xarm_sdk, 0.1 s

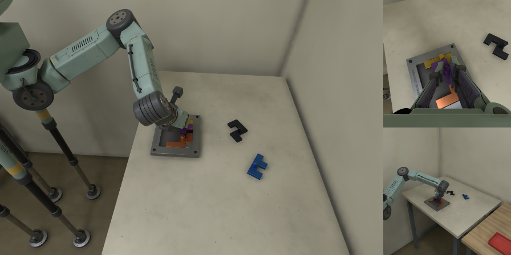R 717 -81 71, 31 58 -75, 88 -47 0, 13. Camera 705 -646 643, 5 68 -73, 100 -5 2
arm.set_servo_cartesian([716.8, -81.2, 70.6, 179.6, -41.0, 62.1])
arm.set_gripper_position(89)

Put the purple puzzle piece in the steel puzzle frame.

arm.set_servo_cartesian([717.2, -81.4, 59.6, 179.6, -41.0, 62.0])
arm.set_gripper_position(1)
